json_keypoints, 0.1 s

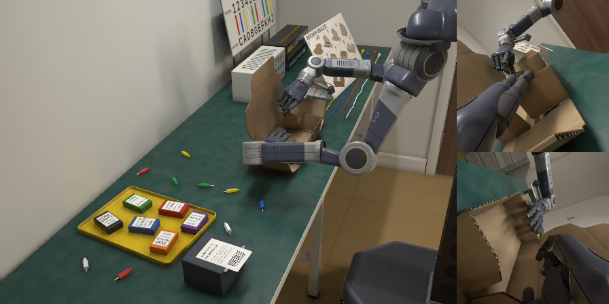R 539 -45 77, 46 38 -80, -20 92 32, 30, tips 16 16 107, 16 78 107, 6 43 74, -10 40 66, -21 39 60. L 482 170 17, 6 -45 -89, 0 90 -45, 29, tips 56 -104 74, 27 -143 97, 5 -153 102, -17 -145 97, -40 -123 85. Base. Camera -7 1482 858, 40 -77 -50, -90 -43 -5
{"right": {"points": [483.8, -91.1, 173.3, 544.3, -68.1, 69.2, 534.1, -22.1, 85.4], "thumb": [15.7, 15.7, 107.0], "index": [16.3, 77.6, 107.2], "middle": [6.0, 43.4, 74.1], "ring": [-9.8, 40.1, 66.1], "little": [-21.3, 39.1, 59.6]}, "left": {"points": [475.6, 223.9, 124.4, 482.2, 192.4, 6.2, 482.1, 148.5, 28.1], "thumb": [56.4, -104.1, 73.5], "index": [26.7, -143.3, 96.7], "middle": [4.5, -153.0, 101.9], "ring": [-17.5, -145.0, 97.4], "little": [-40.2, -122.6, 85.3]}, "base": [0.0, 0.0, 0.000]}

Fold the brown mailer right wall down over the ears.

{"right": {"points": [483.7, -91.7, 170.4, 543.7, -68.3, 66.1, 533.4, -21.8, 82.8], "thumb": [16.9, 14.5, 106.7], "index": [16.3, 77.8, 107.3], "middle": [6.0, 43.4, 74.2], "little": [-21.8, 39.1, 59.5]}, "left": {"points": [487.8, 223.5, 114.0, 484.0, 192.9, -4.6, 485.8, 148.2, 17.3], "thumb": [55.4, -103.1, 75.5], "index": [27.1, -142.7, 97.1], "middle": [4.6, -153.2, 101.7], "ring": [-17.3, -144.9, 97.8], "little": [-40.2, -122.7, 85.2]}, "base": [-0.1, 0.2, 0.000]}
